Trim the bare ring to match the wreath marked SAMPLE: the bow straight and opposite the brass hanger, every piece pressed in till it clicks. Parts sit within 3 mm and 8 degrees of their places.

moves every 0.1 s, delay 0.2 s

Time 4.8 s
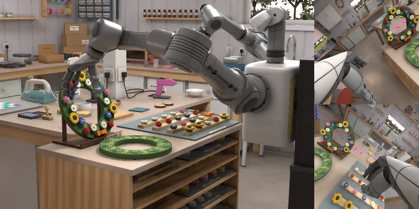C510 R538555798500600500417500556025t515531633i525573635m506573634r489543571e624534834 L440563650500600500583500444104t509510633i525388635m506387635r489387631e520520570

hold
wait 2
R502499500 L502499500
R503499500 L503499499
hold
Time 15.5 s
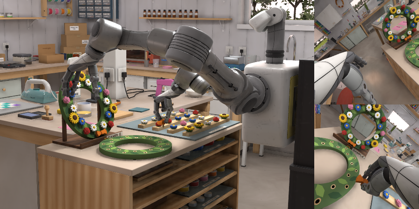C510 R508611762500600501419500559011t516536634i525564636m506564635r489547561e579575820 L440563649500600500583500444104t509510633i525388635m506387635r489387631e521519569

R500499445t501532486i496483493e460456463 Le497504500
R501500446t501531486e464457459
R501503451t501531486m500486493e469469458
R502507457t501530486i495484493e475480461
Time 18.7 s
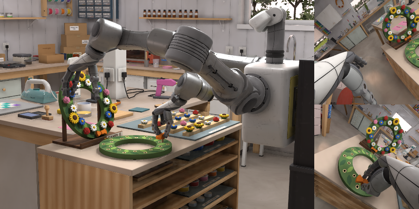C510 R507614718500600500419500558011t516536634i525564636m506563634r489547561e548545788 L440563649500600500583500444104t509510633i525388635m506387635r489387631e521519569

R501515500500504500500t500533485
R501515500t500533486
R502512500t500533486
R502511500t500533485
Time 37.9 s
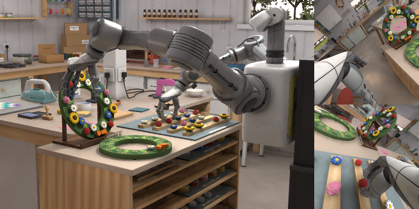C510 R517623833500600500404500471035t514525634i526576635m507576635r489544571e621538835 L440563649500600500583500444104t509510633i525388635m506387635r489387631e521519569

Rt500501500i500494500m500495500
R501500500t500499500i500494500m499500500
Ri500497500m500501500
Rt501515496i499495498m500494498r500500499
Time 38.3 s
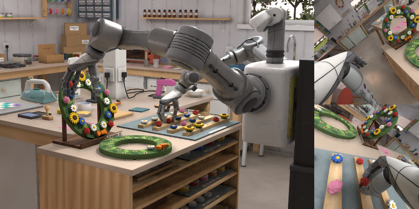C510 R518625833500600500404500471025t515530635i526571636m507571636r489544571e621538835 L440563649500600500583500444104t509510633i525388635m506387635r489387631e521519569

R501499500t503526492i498490497m500488496r500500497
R501494500t502518495i499493497m499492497
R501488499t502519494i498491497m499491496r500500497
R501481499t502522493i498489496m499489496r500500497e501490498
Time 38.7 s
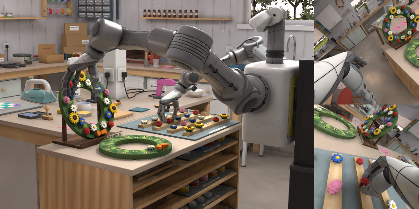C510 R517625833500600500404500471022t515531634i526569636m507569635r489544570e621539835 L440563649500600500583500444104t509510633i525388635m506387635r489387631e521519569

R501475498t502524492i498488496m500488495r500500497
R500476492t502524492r500500497
R498480483t502524492r500501497
R495485470t502524492r500501497
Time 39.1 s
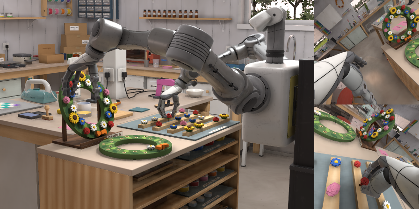C510 R517618833500600500404500471021t515532634i526569635m506569635r489544566e623535834 L440563649500600500583500444104t509510633i525388635m506387635r489387631e521519569

R492489458t502526491i498487496r500501497
R491493451t502526491r500501498e483488494
R491497449t503529489i498486495m499486494
R491499448t503532487i497484494m499485493r500501499
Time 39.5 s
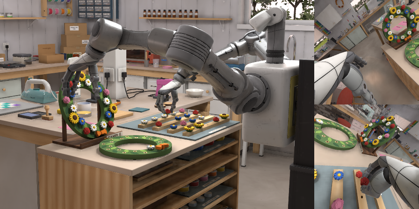C510 R515611820500600500404500472021t515532634i526569635m507569635r489545562e621530833 L440563649500600500583500444104t509510633i525388635m506387635r489387631e521519569

R491500448t503533486i497483494m499484493
R491500449t503533486
R491500449t503533487
R491500448t503533487e470507493
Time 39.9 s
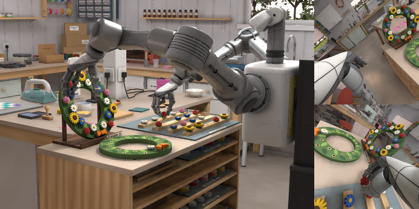C510 R510610798500600500404500471020t516532634i526569635m506569635r489546560e613528831 L440563649500600500583500444104t509510633i525388635m506387635r489387631e521519569

R491500448t503533487
R491499449t503533486
R491499449t503533486
R492500449t503533487
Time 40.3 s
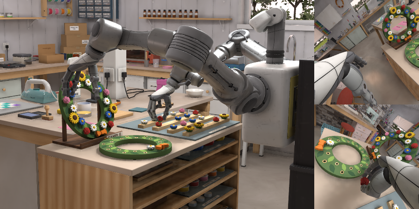C510 R505611775500600500404500472020t516532634i526569635m506569635r489546560e600531828 L440563649500600500583500444104t509510633i525388635m506387635r489387631e521520569

R492499449t503533487e462505481
R491499449t502533487
R491499448t502533487
R491500448t502533487
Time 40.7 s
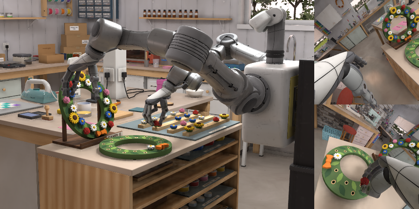C510 R501611756500600500404500472020t516532634i526569635m506569635r489546560e584534822 L440563649500600500583500444104t509510633i525388635m506387635r489387631e521519569

R491499449t502533487e463503469
R492500450t502530489i497484495m500485494
R492501450t501523492i498488496m500489495r500501499
R492504454t500523492
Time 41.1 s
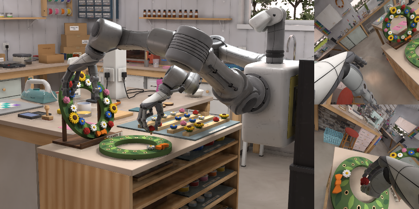C510 R496611733500600500404500471020t516532634i526569635m506569635r489546560e567536810 L440563649500600500583500444104t509510633i525388635m506387635r489387631e521519569

R494507460t501527490i498486495m499487494
R496507473t501530489i497484495m499485494
R498506485t501528489i498485495m499486494e490506487
R501503494t501525491i498487496m500488495
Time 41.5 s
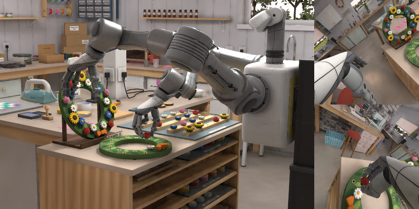C510 R491613710501600500404501471021t516532634i526569635m507569635r489547559e554540796 L440563649500600500583500444104t509510633i525388635m506387635r489387631e521519569

Rt500523492i498488496
Rt500523492r500500501
Rt500523492m500489495
Rt500523492
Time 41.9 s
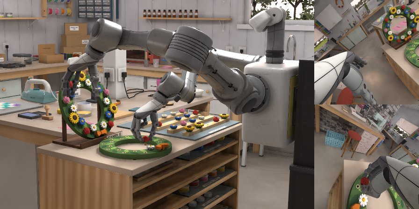C510 R490615706500600500404500471021t516532634i526569635m507569635r489547559e551541792 L440563649500600500583500444104t509510633i525388635m506387635r489387631e521519569

R501499500t500523492
Rt500523492
Rt500523492
Rt500523492
Rt500523492
Rt500523492
R501503500t500523492
R502510500t500523492
R502514500t500523492
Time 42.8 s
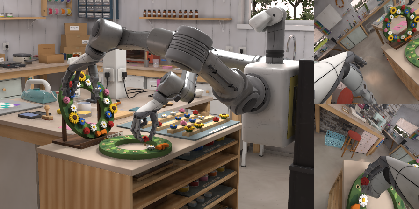C510 R490615706500600500404500471021t516532634i526569635m507569635r489547560e551541792 L440563649500600500583500444104t509510633i525388635m506387635r489387631e521519569

R502514501t500523492
R501513500t500523492
R501511500t500523492
R502510500t500523492
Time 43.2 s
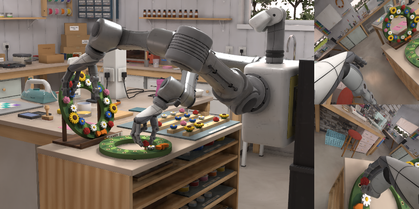C510 R490620706500600500404500471021t516532634i526569635m507569635r489547560e551546792 L440563649500600500583500444104t509510633i525388635m506387635r489387631e521519569

R502511501t500523492
R501512501t500523492
R501511500t500523492m499489496e498506498
R502512500t500527490i498487496m499488496e498507497
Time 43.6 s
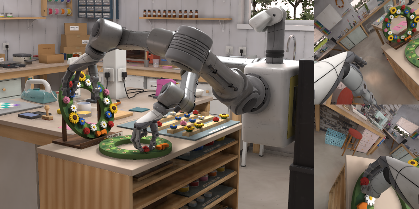C510 R490626706500600500404500471021t516532634i526569635m507569635r489547560e550551792 L440563649500600500583500444104t509510633i525388635m506387635r489387631e521519569

R502511500t503531489i498486496m499486495
Rt504534487i497484495m499485494
Rt504534487
Rt504534486
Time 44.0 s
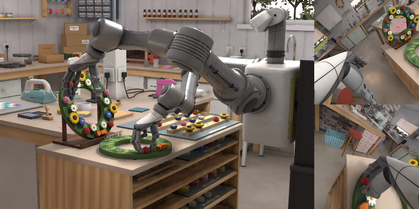C510 R490626706499600500404499471020t516532633i526568635m507568634r489547560e550551792 L441563649500600500583500444104t509510633i525388635m506387635r489387631e521520570

R502508501t502520494i499491497m500492497
R502503501t500502500i500499500m500499500
R502499500t500499500i501500500m501500500
R502498500i500501500m500501500
R502497500t500500499
